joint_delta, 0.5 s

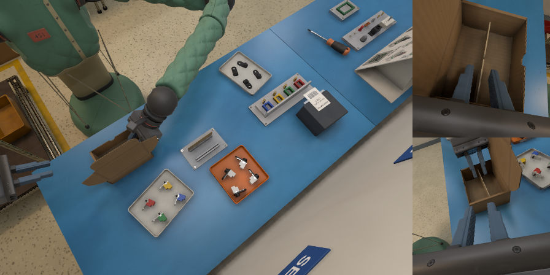R joints 92 66 -77 112 -48 53 -42, 727 -215 1053, 15 85 -50, 99 -17 0, 20. L joints 95 42 -88 105 -62 54 -34, 764 1 949, 0 -71 -71, -100 1 0, 24. Torso joints 481. Base. Camera 1102 27 1692, -27 24 -93, 61 79 3

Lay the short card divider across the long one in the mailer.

R499500500500500500499500 L519575533501555574450500 B500500500
